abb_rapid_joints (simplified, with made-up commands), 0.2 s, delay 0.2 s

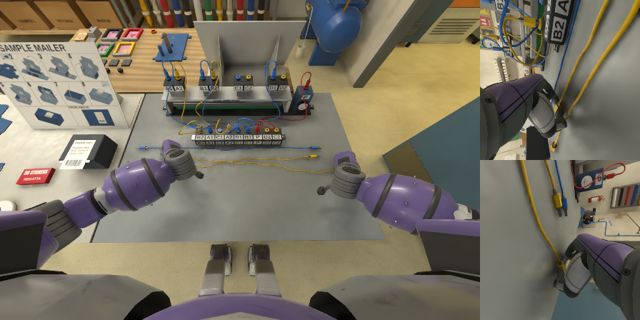R joints 27 63 -57 111 -14 -77 53, 361 -412 1, -1 -71 -70, 100 1 -3, 1, tips 17 35 106, 18 60 107, 7 43 66, -10 41 59. L joints 37 42 -60 106 -16 -93 44, 406 295 1, -5 71 -71, -100 -4 3, 1, tips 17 -35 106, 18 -60 107, 7 -43 67, -10 -41 59. Torso joints 488. Base. Head 0 63. Camera 118 0 559, 45 0 -89, 0 -100 0
T_ROB_R: MoveAbsJ [27.4,63.2,-57.1,111.4,-13.5,-77.1,53.0], v10, fine, tool0;
T_ROB_R: g_MoveTo 1.3;
T_ROB_R: Set_thumb [17.3,35.2,105.7];
T_ROB_R: Set_index [18.3,59.6,106.7];
T_ROB_R: Set_middle [6.5,43.4,66.3];
T_ROB_R: Set_ring [-9.8,40.8,58.5];
T_ROB_L: MoveAbsJ [36.8,41.8,-59.7,106.0,-16.2,-92.7,44.2], v10, fine, tool0;
T_ROB_L: g_MoveTo 1.4;
T_ROB_L: Set_thumb [17.3,-35.1,105.7];
T_ROB_L: Set_index [18.3,-59.5,106.6];
T_ROB_L: Set_middle [6.6,-43.4,67.0];
T_ROB_L: Set_ring [-10.2,-41.1,58.8];
Set_torso [487.9];
Set_base [0.0,0.0,0.0];
Set_head [0.1,63.0];

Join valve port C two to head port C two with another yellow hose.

T_ROB_R: MoveAbsJ [29.0,67.7,-54.5,120.5,-7.3,-81.4,50.2], v300, fine, tool0;
T_ROB_R: g_MoveTo 0.0;
T_ROB_R: Set_thumb [18.4,44.1,100.9];
T_ROB_R: Set_index [20.3,50.3,102.1];
T_ROB_R: Set_middle [6.5,44.4,63.2];
T_ROB_R: Set_ring [-9.8,42.4,55.6];
T_ROB_L: MoveAbsJ [38.6,45.8,-57.5,114.7,-11.8,-97.6,42.7], v300, fine, tool0;
T_ROB_L: g_MoveTo 0.0;
T_ROB_L: Set_thumb [18.4,-45.6,100.5];
T_ROB_L: Set_index [20.3,-50.2,103.1];
T_ROB_L: Set_middle [6.6,-44.4,63.4];
T_ROB_L: Set_ring [-10.1,-41.5,56.9];
Set_head [0.2,62.8];
